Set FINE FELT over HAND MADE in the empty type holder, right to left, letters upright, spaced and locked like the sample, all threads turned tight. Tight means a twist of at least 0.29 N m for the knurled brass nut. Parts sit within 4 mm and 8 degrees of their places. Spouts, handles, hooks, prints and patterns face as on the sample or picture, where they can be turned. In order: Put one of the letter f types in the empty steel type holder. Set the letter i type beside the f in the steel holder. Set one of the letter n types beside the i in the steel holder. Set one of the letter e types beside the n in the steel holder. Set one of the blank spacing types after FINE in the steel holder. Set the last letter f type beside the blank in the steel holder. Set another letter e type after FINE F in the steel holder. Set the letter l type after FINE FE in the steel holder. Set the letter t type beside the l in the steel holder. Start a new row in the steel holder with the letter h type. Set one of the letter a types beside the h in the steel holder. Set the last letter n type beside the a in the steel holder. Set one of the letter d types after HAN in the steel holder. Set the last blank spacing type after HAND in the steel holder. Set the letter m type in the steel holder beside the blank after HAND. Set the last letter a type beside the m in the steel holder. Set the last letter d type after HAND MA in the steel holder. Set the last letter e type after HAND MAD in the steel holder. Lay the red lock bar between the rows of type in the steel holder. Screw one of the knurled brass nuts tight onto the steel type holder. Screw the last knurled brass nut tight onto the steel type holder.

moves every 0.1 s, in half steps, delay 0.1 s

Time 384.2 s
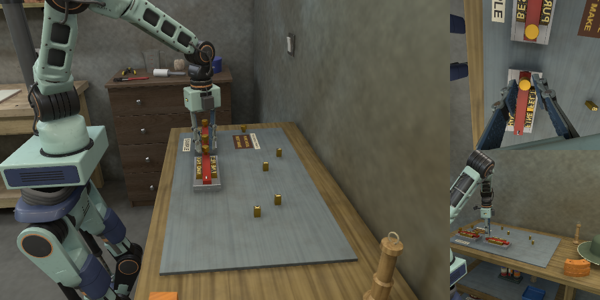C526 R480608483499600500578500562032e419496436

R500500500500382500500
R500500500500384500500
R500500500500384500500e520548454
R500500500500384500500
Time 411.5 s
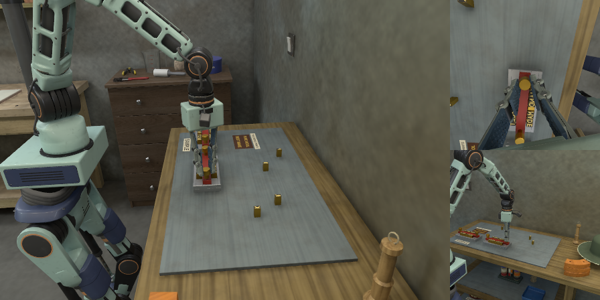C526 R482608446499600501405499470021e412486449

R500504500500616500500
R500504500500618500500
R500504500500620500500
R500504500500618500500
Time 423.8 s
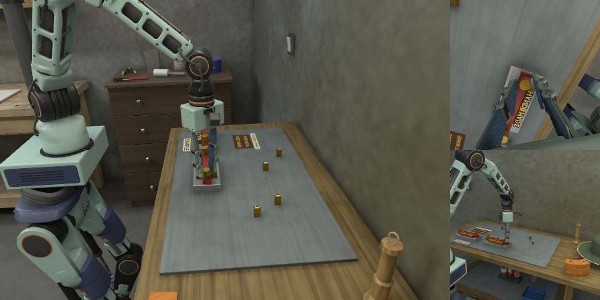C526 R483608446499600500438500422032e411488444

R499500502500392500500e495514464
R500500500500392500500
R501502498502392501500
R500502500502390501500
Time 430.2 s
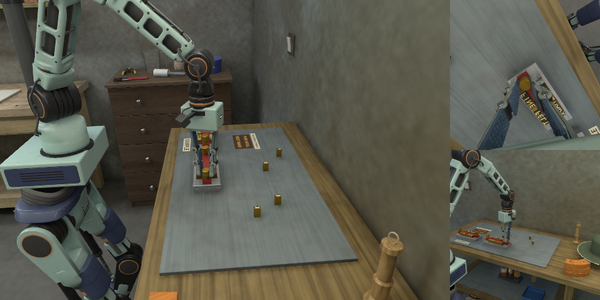C526 R482609446499600501407499537023e413486454

R500500500499596502500
R500500500497570501500
R500500500500540500500
R500500500500516500500
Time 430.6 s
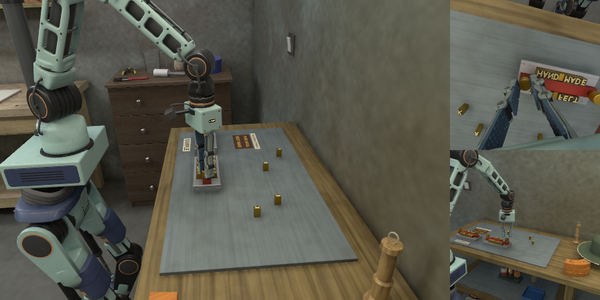C526 R482609446499600500455499589023e414485457

R500500500500504500500
hold
hold
R500500500500500500490
R500500500500500500490
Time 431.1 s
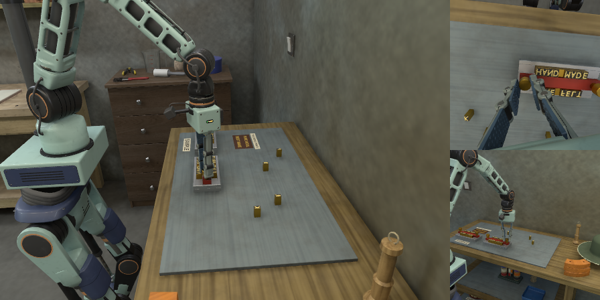C526 R482609446499600500458499591022e414485457

R500500500500500500490
hold
hold
hold
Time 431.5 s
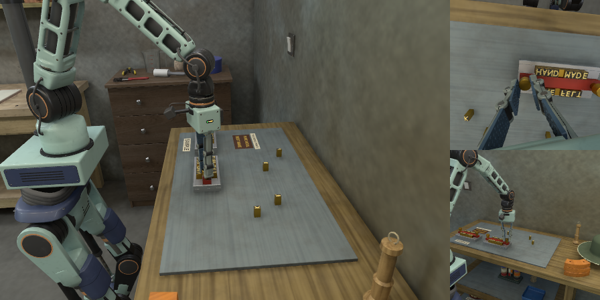C526 R482609446499600500458499591022e414485457

R500502500500506500500
R500506500500512500500
R500508500500522500500
R500508500500530500500
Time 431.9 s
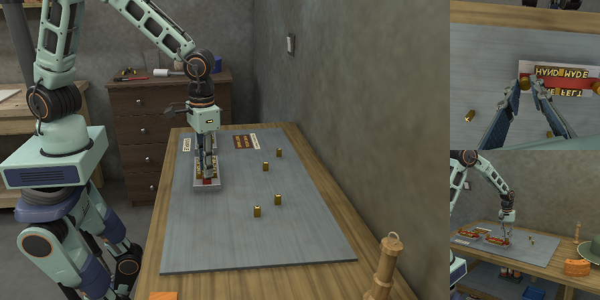C526 R482609446499600500463499593022e414485458

R500508500500532500500
R500508500500532500500
R498508499499530502500
R498508499499524502500
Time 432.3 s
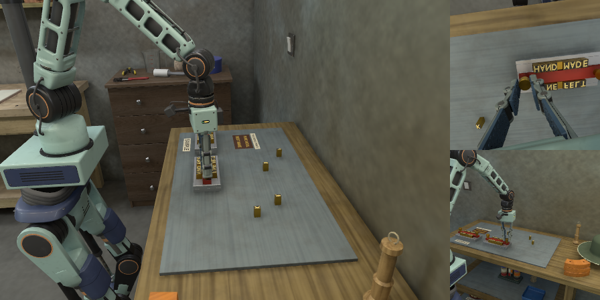C526 R483609446500600500483500599022e415485459

R498508499502516501500
hold
R498508499500506500500
hold
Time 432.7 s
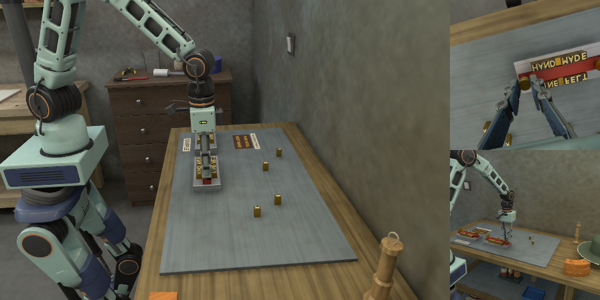C526 R483609446499600500491500600022e415485460

hold
R498504499499504502511
R498502499
hold
R500498500
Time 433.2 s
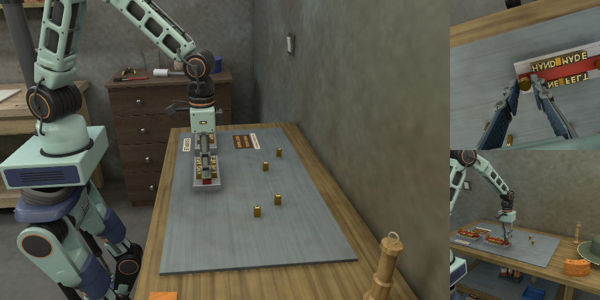C526 R482609446499600500492500600033e415485460

R500494500
R500488500
R499474502500496500500
R493458502500488500500
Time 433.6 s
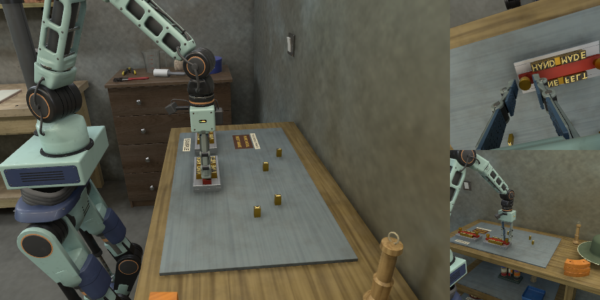C526 R482607446499600500492500600033e413484460

R474444505500462500500
R456436509500434500500
R439434513502412501500
R437436514502404501500
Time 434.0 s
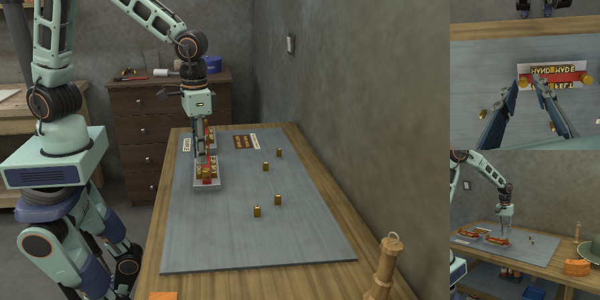C526 R476595448499600500457500590033e399479465

R449442511500422500500
R467452509499448502500
R483470504501472503500
R496486500
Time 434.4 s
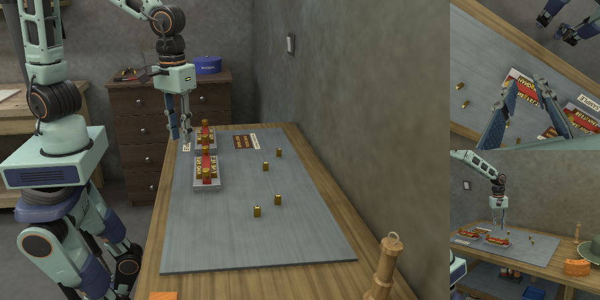C526 R466583451500600500418500557033e388476470

hold
R500498500
hold
hold
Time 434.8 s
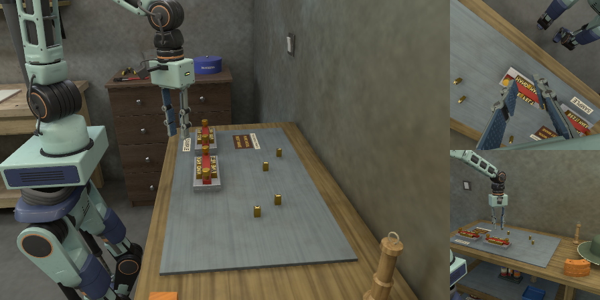C526 R465582450499600501417499556033e388476470

hold
hold
hold
hold
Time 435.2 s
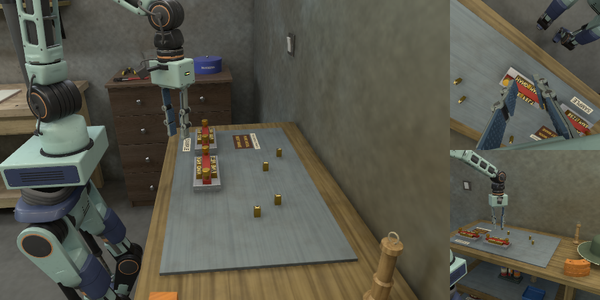C526 R465582450499600501417499556033e388476470

hold
hold
hold
hold
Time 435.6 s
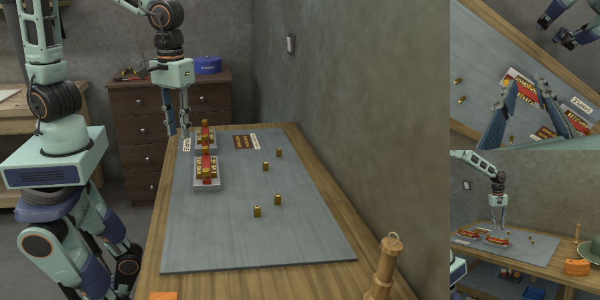C526 R465582450499600501417499556033e388476470

done
